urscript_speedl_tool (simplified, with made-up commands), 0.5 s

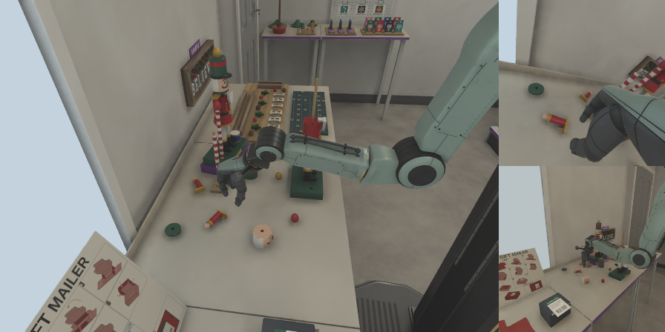R -75 644 696, -7 100 -6, -68 0 74, 22, tips 19 27 148, 20 86 150, 8 52 89, -13 48 80. Base. Camera 739, -2 61 80, 100 3 0

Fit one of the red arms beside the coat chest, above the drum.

speedl(in_tool([0.000, 0.000, 0.000, 0.00, 0.00, 0.00]), a=5)
rq_move(206)
set_thumb([0.000, 0.000, 0.000])
set_index([0.000, 0.000, 0.000])
set_middle([0.000, 0.000, 0.000])
set_ring([0.000, 0.000, 0.000])
set_base([0.123, 0.000, -0.001])
